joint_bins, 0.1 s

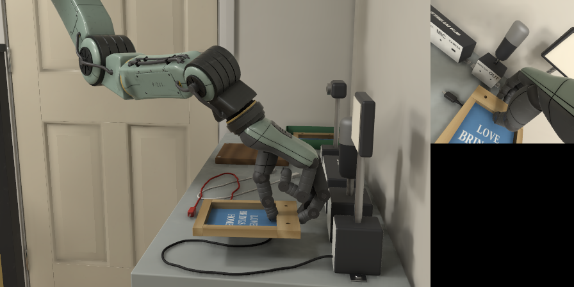R joints 88 40 56 27 -70 -49, 209 -703 69, 0 0 -100, 73 -68 1, 30, tips 19 31 148, 30 79 150, 8 79 149, -14 52 68. Torso joints 675. Base. Camera -398 -1311 373, 58 78 -22, 80 -60 -1

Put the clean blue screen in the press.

125 121 141 126 124 133 32 128 128 128 128 128 128 128 128 128 128 128 128 128 128 128 128
